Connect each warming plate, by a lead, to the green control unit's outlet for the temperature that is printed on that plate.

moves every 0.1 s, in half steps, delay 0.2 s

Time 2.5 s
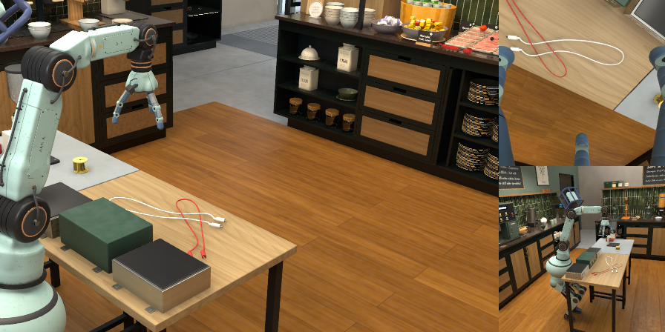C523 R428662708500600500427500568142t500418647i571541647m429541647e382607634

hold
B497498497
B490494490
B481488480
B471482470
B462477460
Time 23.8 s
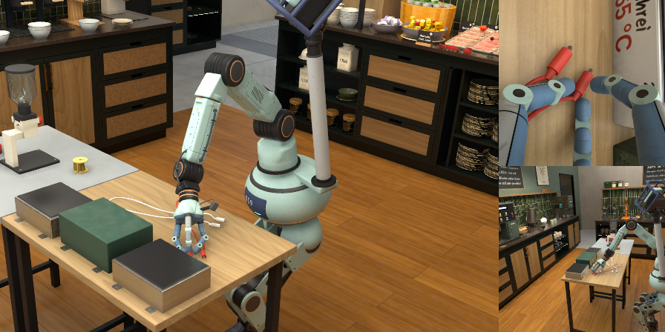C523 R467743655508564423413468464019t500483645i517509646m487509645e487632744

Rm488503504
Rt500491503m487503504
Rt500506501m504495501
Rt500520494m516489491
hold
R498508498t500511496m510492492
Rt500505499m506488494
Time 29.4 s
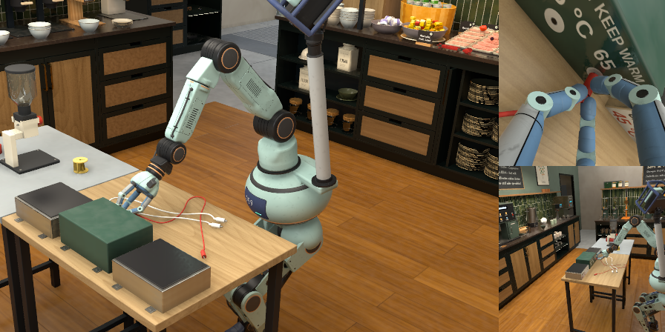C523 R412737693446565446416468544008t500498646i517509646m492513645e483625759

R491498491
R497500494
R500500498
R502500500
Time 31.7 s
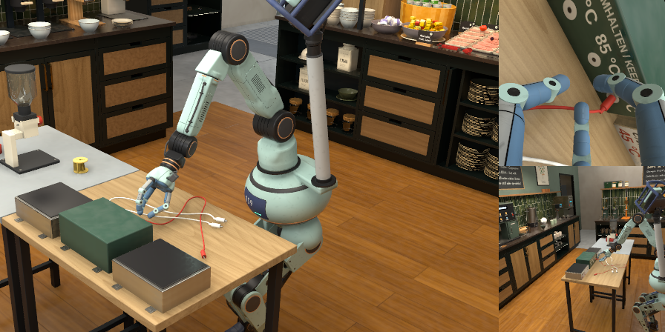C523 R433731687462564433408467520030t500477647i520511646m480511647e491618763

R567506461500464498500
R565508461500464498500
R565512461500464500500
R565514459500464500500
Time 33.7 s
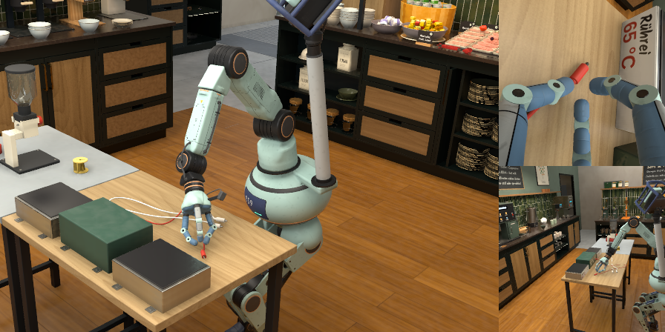C523 R475739660517564425417468454019t500482646i515509645m485508645e490627749

R500518496i504502503
R500514500
R500510500
R498512500m497501502
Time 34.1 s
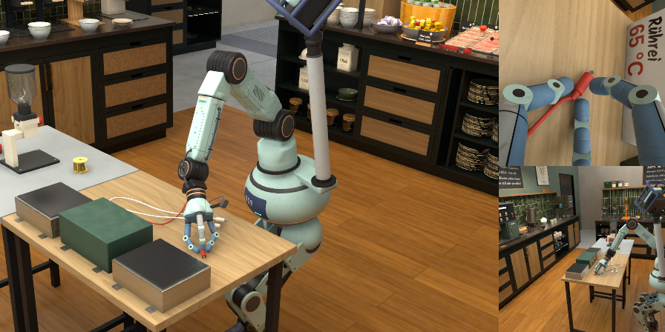C523 R476743657517564425417468454020t500481646i516509646m486509645e489630745

R498512500m496500502
Rm495500502
Rt500497502m494500503
Rt500496502m493500502
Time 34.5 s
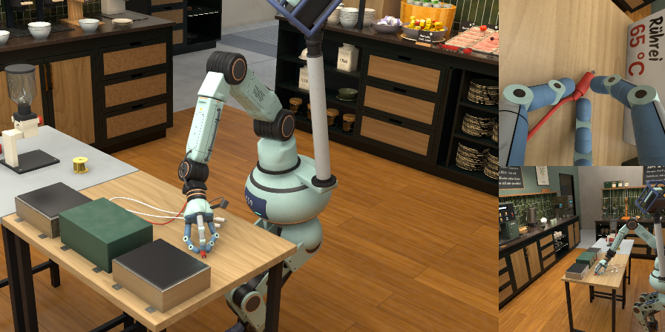C523 R476743657517563424417468455019t500483646i516510647m487510646e489631745

Rt500507502m509492499
Rt500522492m516487489
Rm515488489
Rt500512494m510491491
Rt500507496m508488492
Rm509487492
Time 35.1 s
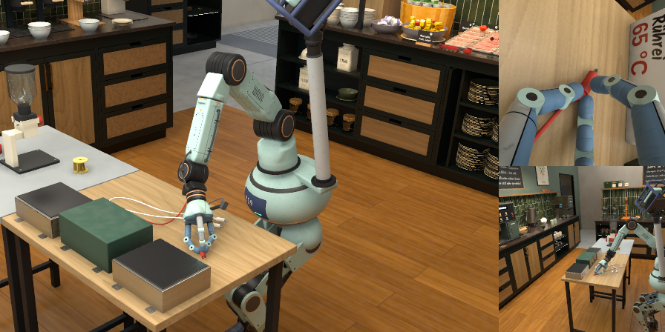C523 R476744657517564425417468454009t500494644i516510647m493510644e488631745

hold
Rt500506497m509488492
hold
hold
R500492500
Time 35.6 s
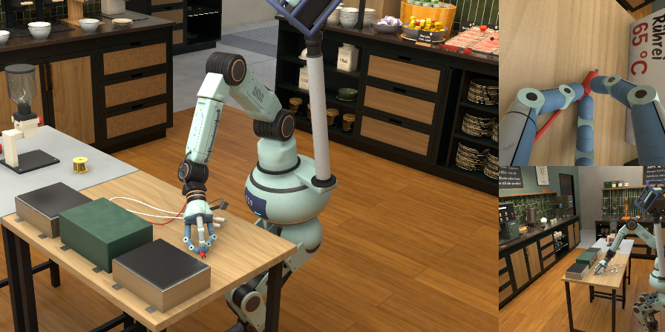C523 R476744657517564425417468455009t500493644i516510647m493510644e488631744

R500480500500504500500
R500478498500512502500t500508496
R502484500500520502500t500512494
R502488500500528500500t500515493
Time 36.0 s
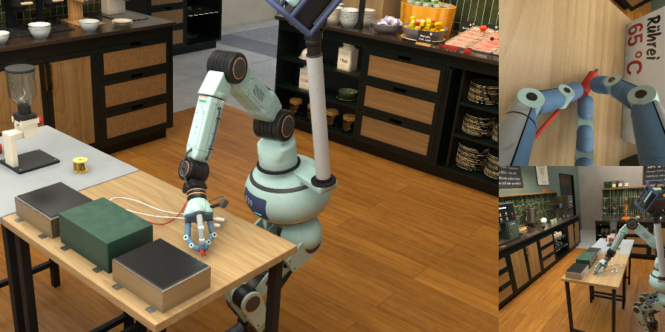C523 R476742657515564424416468457009t500493645i516510647m493509643e489630745

R500486500500536500500t500516492
R498486500500538500500t500516492
R498486500500538500500t500514492m508486492
R494490501500538500500
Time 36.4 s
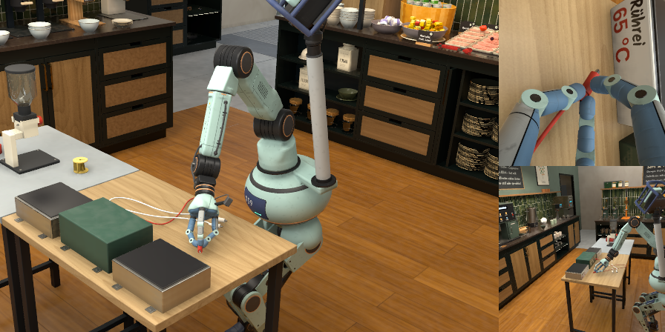C523 R476739657497564423408467476008t500496645i516510647m493511643e494626747

R490492501500538500500
R490492499500538500500
R488494497500538500500
R489498495498538500500
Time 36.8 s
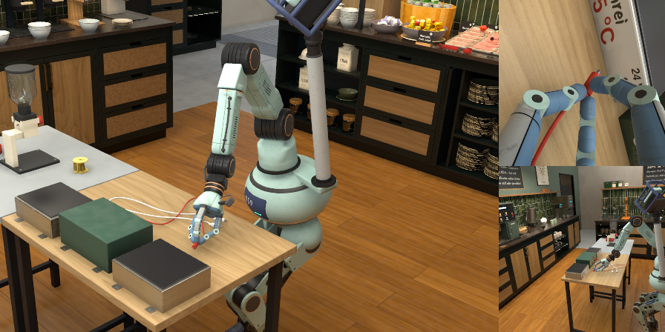C523 R474737657476564427405467503008t500497645i516509647m493512644e500623747

R489502493498538500500
R491502491500538500500
R491502491500536500500
R493504493500530500500
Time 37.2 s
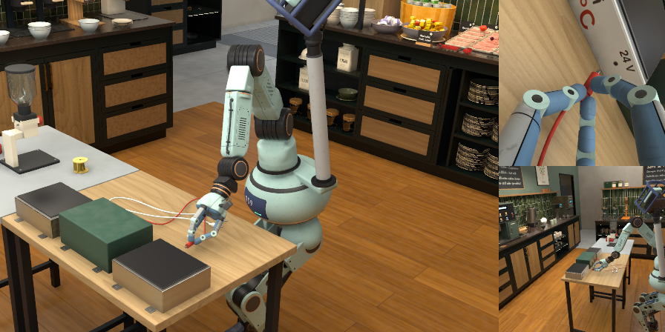C523 R471736656457563436410468529008t500497645i516509647m493512644e504624744

R495502493500524500500
R493504491
R489504489500504500500
R491502493500502500500
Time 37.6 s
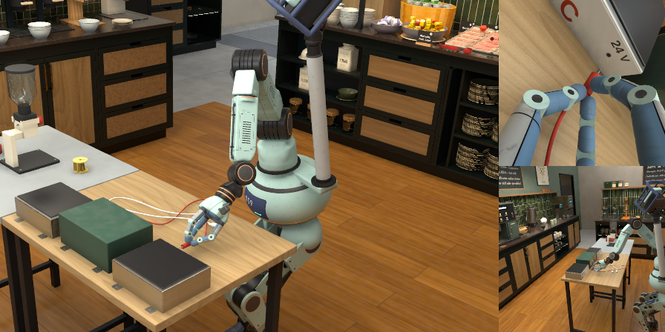C523 R469737654445563446417468546008t500497645i516509647m493512644e507627738

hold
R500500500
hold
hold
R495500491500500498500
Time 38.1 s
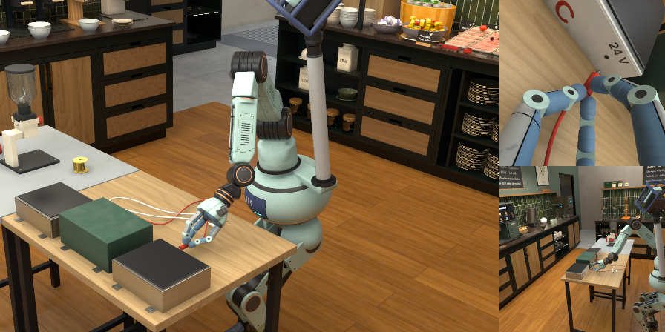C523 R468737653444564446418468547008t500497645i516509647m493512644e507627738

R488498485502500498500
R484498482502500498500
R486500482502502496500
R489500487
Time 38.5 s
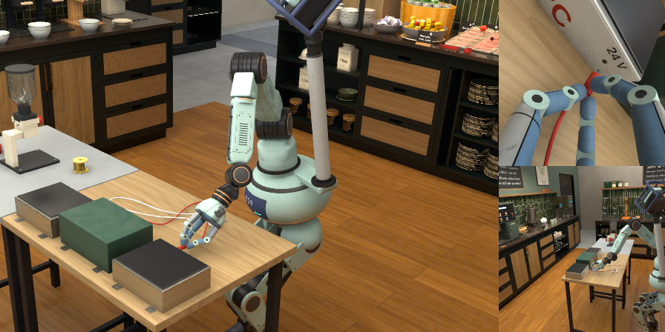C523 R465737650445565447417468547008t500497645i516509647m493512644e506628737

R491500491
R493500493
R493500493500498500500
R493498493500494500500
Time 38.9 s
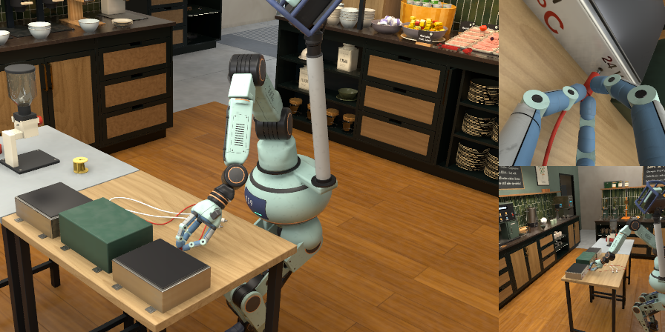C523 R463737648446566448417469547008t500497645i516509647m493512644e505630736

R491498493500490502500
R489498493
R487498490
R485496488
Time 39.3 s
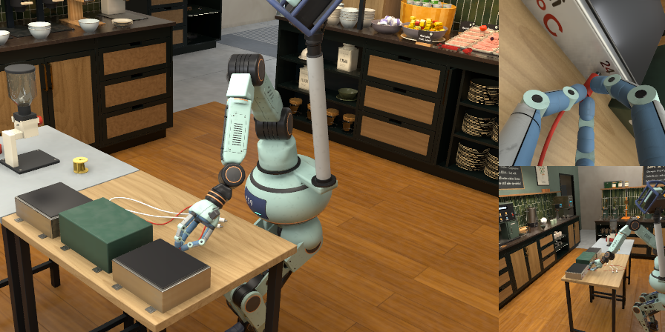C523 R462737647448566446415468543008t500497644i516509647m491512644e504630736

R483496488
R483498486
R482500484
hold
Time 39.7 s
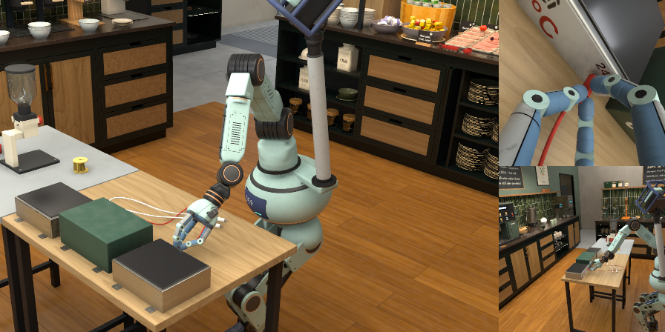C523 R462736647448566446415468543008t500498643i516509647m490512644e504630737

hold
R485500490
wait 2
R489502493
R494502497
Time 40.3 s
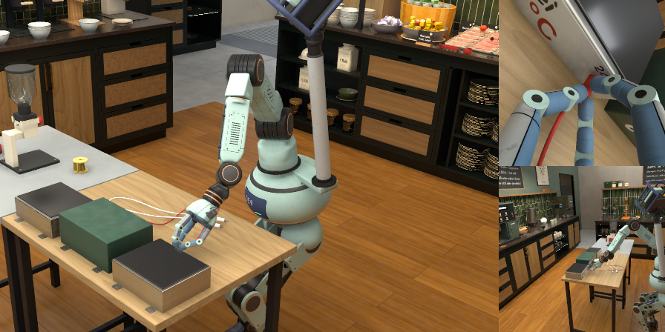C523 R461736646448566446415468542008t500498644i516509647m490511644e504630736

R498502500
R502502502500500500500
R502502502
R502502502
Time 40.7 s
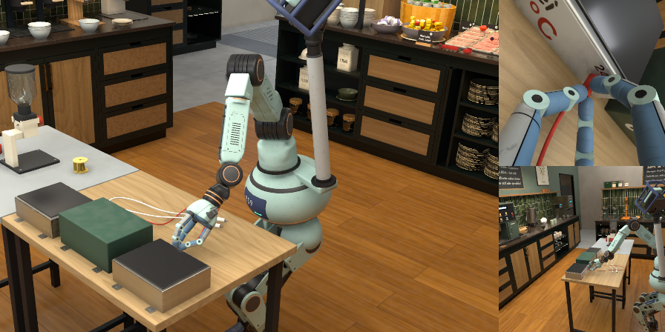C523 R461736647448566446415468543008t500498644i516509647m490511644e504630737

R502502502
hold
hold
hold
